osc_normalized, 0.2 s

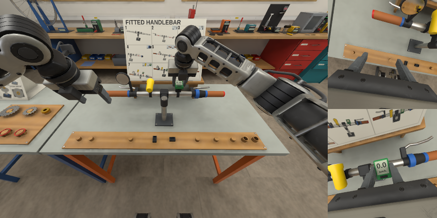R 569 -73 1055, 35 0 -94, -1 -100 0, 39. L 409 238 1091, 34 -1 -94, -1 -100 0, 80. Base. Head 0 46. Camera 121 0 1343, 70 0 -72, 0 -100 0

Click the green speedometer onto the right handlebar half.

[0.000, -0.002, -0.047, 0.000, 0.000, 0.000, 0.98, 0.000, 0.000, 0.000, 0.000, 0.000, 0.000, -0.46, 0.000, 0.000, 0.000, 0.000, 0.000]
